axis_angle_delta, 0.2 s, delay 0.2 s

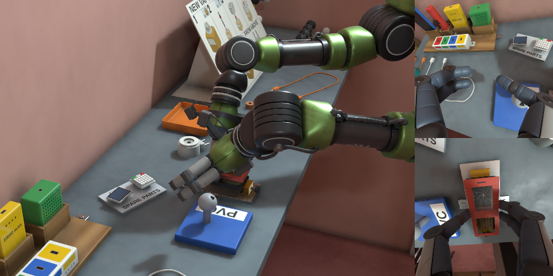R 483 155 51, 0 0 -100, 0 -100 0, 43, tips 0 -29 144, 12 31 147, -12 31 147. L 489 365 129, 70 28 -65, 8 -94 -32, 39, tips 0 29 130, 12 -28 131, -12 -28 131. Camera 157 1151 712, 30 -82 -49, -94 -35 2

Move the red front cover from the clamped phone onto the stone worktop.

right position: 0.0 0.0 2.0; gripper: 2.8; thumb: 0.0 4.5 -2.5; index: 0.0 -4.0 -1.7; middle: 0.0 -4.0 -1.7
left position: 0.0 0.0 0.0; rotation: 0.03 0.06 -1.00 0.1; thumb: 0.0 0.0 0.0; index: 0.0 0.0 0.0; middle: 0.0 0.0 0.0
